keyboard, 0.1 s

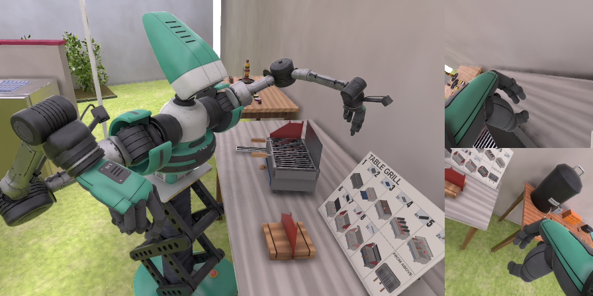R -138 343 367, 0 100 0, 99 0 -16, 32, tips 15 23 124, 24 71 126, 6 71 125, -10 41 66, -21 40 60. L 513 417 989, 6 99 9, -58 11 -81, 20, tips 15 -29 124, 24 -64 125, 6 -64 125, -10 -40 66, -22 -39 59. Base. Camera 709, 1 45 89, 100 -2 0

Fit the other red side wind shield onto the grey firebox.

L> a5 f4 s6 i1 e3 j3 x1
